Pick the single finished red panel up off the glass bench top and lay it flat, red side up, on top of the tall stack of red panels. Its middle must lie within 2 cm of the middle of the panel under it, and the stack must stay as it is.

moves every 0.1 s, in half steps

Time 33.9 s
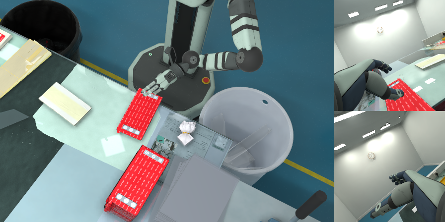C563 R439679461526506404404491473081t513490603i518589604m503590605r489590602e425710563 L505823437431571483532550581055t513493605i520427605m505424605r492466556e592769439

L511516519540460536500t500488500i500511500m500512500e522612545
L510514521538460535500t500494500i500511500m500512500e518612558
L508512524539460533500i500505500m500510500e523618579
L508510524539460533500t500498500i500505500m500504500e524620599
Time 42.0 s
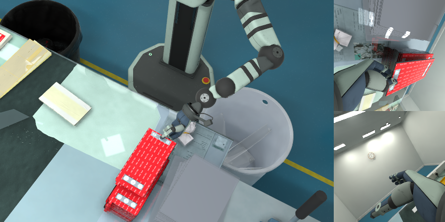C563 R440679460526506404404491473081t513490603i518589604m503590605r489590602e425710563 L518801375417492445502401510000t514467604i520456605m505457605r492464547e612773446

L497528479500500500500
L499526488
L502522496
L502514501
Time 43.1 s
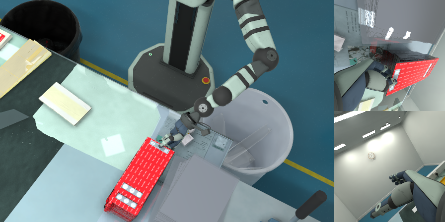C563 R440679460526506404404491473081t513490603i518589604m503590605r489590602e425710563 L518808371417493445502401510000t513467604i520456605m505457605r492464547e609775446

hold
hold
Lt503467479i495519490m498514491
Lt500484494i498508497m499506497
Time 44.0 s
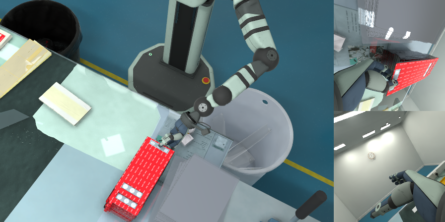C563 R440679460526506404404491473081t513490603i518589604m503590605r489590602e425710563 L518808371417492445502401510003t514470604i521454606m506455605r492464547e609775446

Lt500505500i499493499m500493500r500501502
Lt499509501i500489499m500489501r500501504
Lt499508501i500487499m500490501r500502505
Lt499505500i499492499r500502505
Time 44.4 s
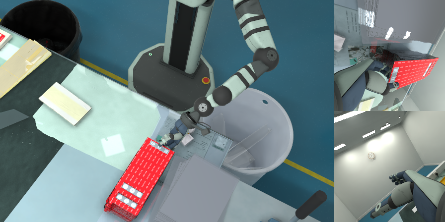C563 R440679460526506404404491473081t513490603i518589604m503590605r489590602e425710563 L518808371417492445502401510019t513477604i520444605m506445605r492465550e609775446

Li500498500r500501505
Li500502501
L504502509
L509506518
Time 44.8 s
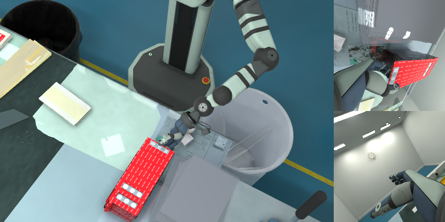C563 R440679460526506404404491473081t513490603i518589604m503590605r489590602e425710563 L518808372417492445502401510023t512478604i520442605m506443605r492467555e609775446

L513506527501500498500i500501500
L514502530503500499500
L515496528507500499500
L514488525510500498500
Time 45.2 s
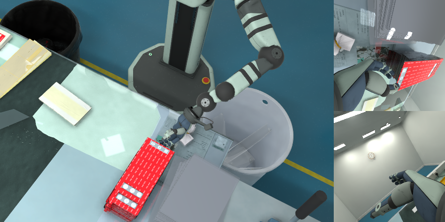C563 R440679461526506404404491473081t513490603i518589604m503590605r489590602e425710563 L521809377417495445501400508023t512478604i520443605m506443605r492466555e614775448

L505478516510500498500
L498472504508500497500e492494494
L491478491507502499500e479498487
L487490480
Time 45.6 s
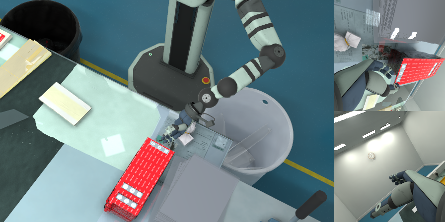C563 R440679461526506404404491473081t513490603i518589604m503590605r489590602e425710563 L521804378417499445500400501023t512478604i520443605m506443605r492466555e613773447

L486494475
L486496475
L488498479
L489498481
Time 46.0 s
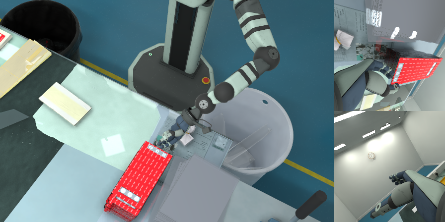C563 R440679460526506404404491473081t513490603i518589604m503590605r489590602e425710563 L518804373416500445500400500023t512478604i520443605m506443605r492466555e608772444

L490498484
L491498487
L495498493
hold
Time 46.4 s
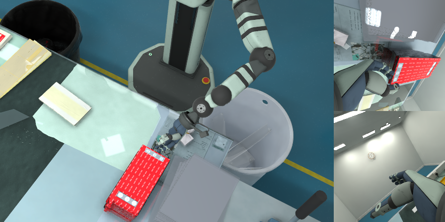C563 R440679460526506404404491473081t513490603i518589604m503590605r489590602e425710563 L516804369416500445500400501022t512478604i520444605m506443605r492466555e604772443

hold
L516498530
L531496558
L541490574
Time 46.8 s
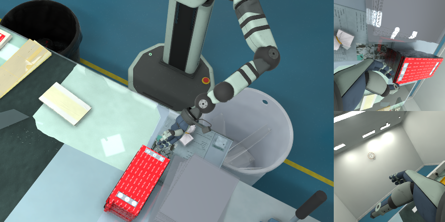C563 R439679460526506404404491473081t513490603i518589604m503590605r489590602e425710563 L519804375416500445500400500022t512478604i520443605m506443605r492466555e611772445

L543486580
L538484572502500501500e555488532
L528484556e541488525
L515490532e521492513
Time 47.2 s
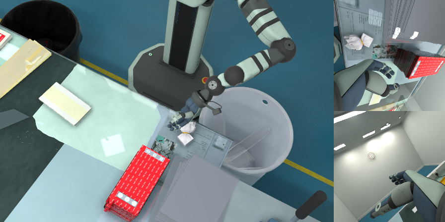C563 R440678461526506404404491473081t513490603i518589604m503590605r489590602e425710563 L527801390417500445500400500022t512478604i520443605m506443605r492466555e624769452

hold
hold
hold
hold
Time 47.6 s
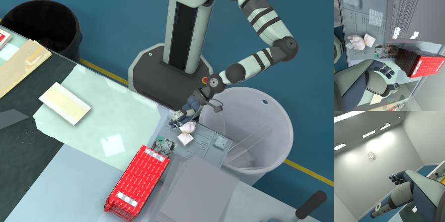C563 R440679460526507404404491473081t513490603i518589604m503590605r489590602e425710563 L528800391417500445500400500022t512478604i520443605m506443605r492466555e625768452

hold
hold
hold
hold
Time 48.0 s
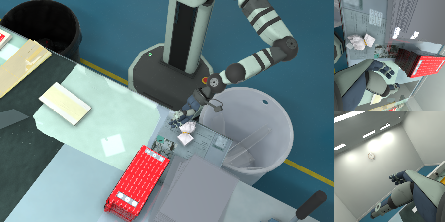C563 R440679460526506404404491473081t513490603i518589604m503590605r489590602e425710563 L528800391417500445500400500022t512478604i520443605m506443605r492466555e625768452

hold
hold
hold
hold
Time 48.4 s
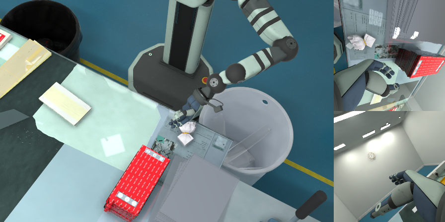C563 R440679460526506404404491473081t513490603i518589604m503590605r489590602e425710563 L528800391417500445500400500022t512478604i520443605m506443605r492466555e625768452

done
